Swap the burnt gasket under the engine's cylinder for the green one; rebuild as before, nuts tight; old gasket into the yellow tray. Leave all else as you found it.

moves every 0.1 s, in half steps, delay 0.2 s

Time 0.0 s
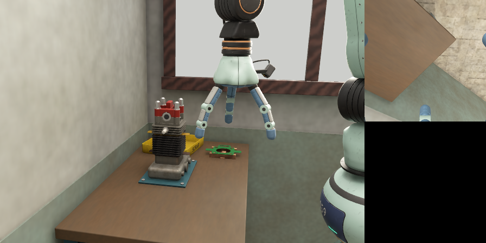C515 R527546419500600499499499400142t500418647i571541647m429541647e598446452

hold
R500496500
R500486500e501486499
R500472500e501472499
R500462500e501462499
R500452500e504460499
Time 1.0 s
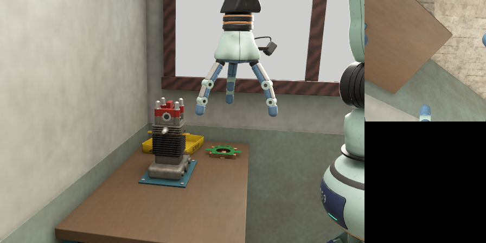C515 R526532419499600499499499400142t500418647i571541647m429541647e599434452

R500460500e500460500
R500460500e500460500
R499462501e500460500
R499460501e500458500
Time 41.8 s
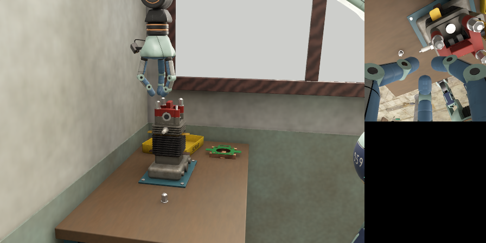C515 R482538482500600499594500533020t500482646i515509647m484509647e563451463

R500532508
R501520501
hold
R500502500
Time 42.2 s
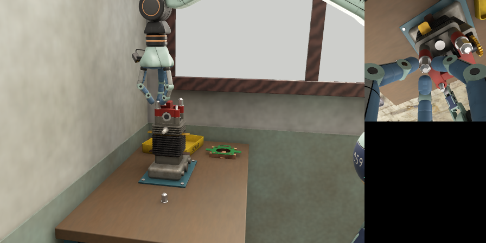C515 R481545486500600500595500532020t500482646i515509647m484509647e561454465

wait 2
Rt500504501i495498500m505498500
hold
Rt500504500i495497500
Rt500506500i495497500m505497500
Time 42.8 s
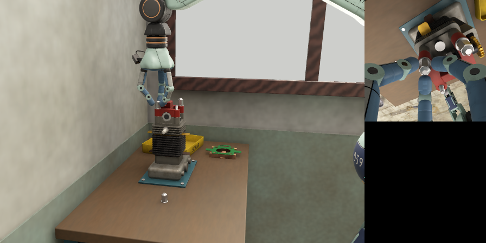C515 R481545486500600500595500533016t500484647i514508647m486508647e561454465

Rt500501500i500499500m505497500
Rt500506497i492495495m508495496
Rt500513492i484490489m515491489
hold
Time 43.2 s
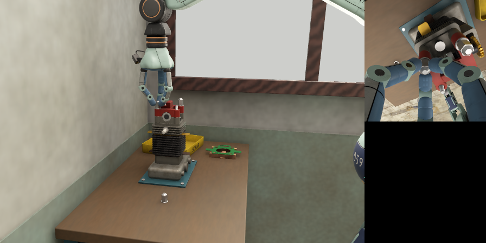C515 R481545486500600500595500533011t500486648i512507648m489507648e561454465

R500500500500492500500i485491490
R500500500500478500500m514492491
R500498500500450500500
R500498500499416499500
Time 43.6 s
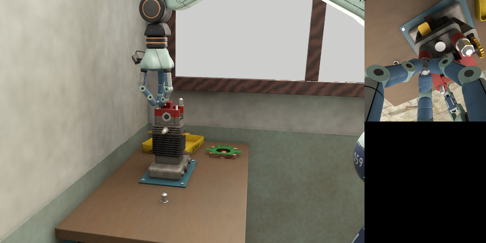C515 R481545486500600500593500537008t500488646i510506646m490506646e561454465

R500498500497392500500i484491490m515491490
R500498500497386500500t500514493i482490489m517490489
R500498500499388499500t500515492i481488487m519489487
R500498500500386500500t500516491i480487486m520488486
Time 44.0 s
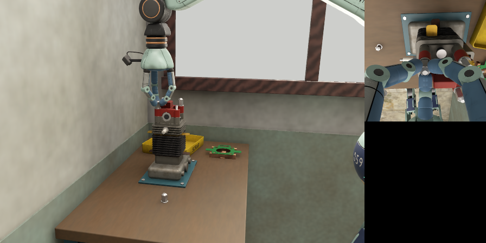C515 R481545486500600500550500586008t500488646i510506646m490506646e561454465

R501498499500384500500
R501498499499382499500
R500498500499386499500
R501498499499384499500
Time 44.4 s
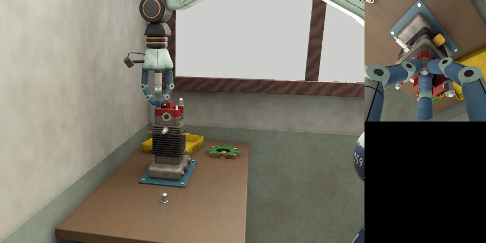C515 R481545486500600500467499594008t500488646i510506646m490506646e561454465

R501498499499384499500
R501498499499386499500
R501498499499388499500
R501498499499386499500
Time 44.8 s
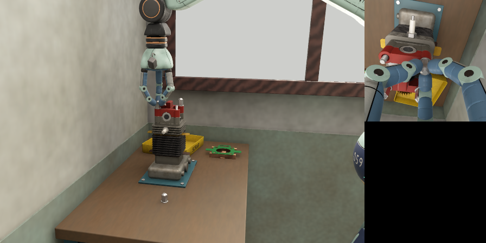C515 R481545486500600500406500534008t500488646i510506646m490506646e561454465

R500498500499384499500
R500498500499382499500
R501498499500384500500
R501498499499386501500
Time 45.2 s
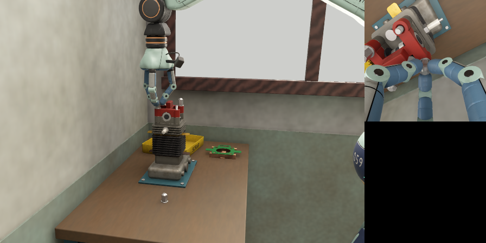C515 R481545486500600500413500450008t500488646i510506646m490506646e561455465

R501498501499386499500
R501498501499384499500
R500498500499384499500m521489486
R500498500500384500500
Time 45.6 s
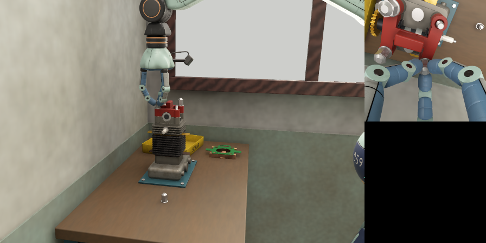C515 R481545486500600500482500402008t500488646i510506646m490506646e561454465

R500498500500384500500
R500498500499384499500
R500500500499414499500
R500500500499460501500
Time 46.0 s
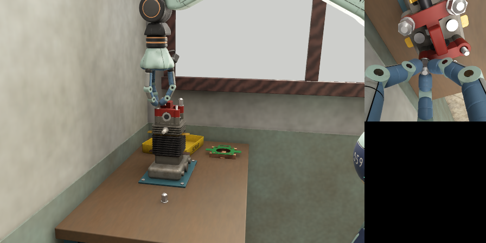C515 R481545486500600500565500424008t500488646i510506646m490506646e561455465

hold
R500498500500498500500t500511494i486491491m515492491
hold
hold
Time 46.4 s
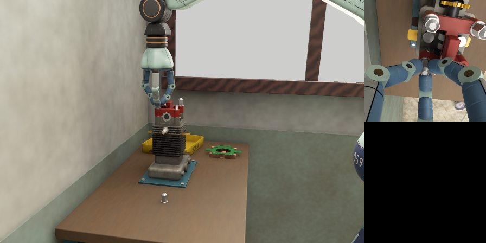C515 R481545486500600500584500446008t500488646i510506646m490506646e561454465

Rt500506497i493495496m508496496
Rt500501500i499500500m501500500
Rt500498500i502501500m498501500
R500500500t500496500i503502500m497502500
Rm497502499
hold
